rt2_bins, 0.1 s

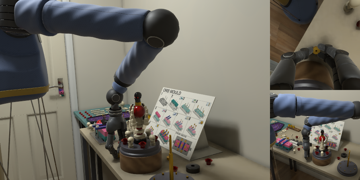R 437 -233 22, -1 0 -100, 86 50 -1, 13, tips 0 -17 176, 15 17 178, -15 19 177. Base. Camera 53 -1442 505, 37 92 -15, 92 -38 -5

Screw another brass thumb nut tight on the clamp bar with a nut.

0 128 128 133 128 128 130 255 128 128 128 128 128 128 128 128 128 128 128 128
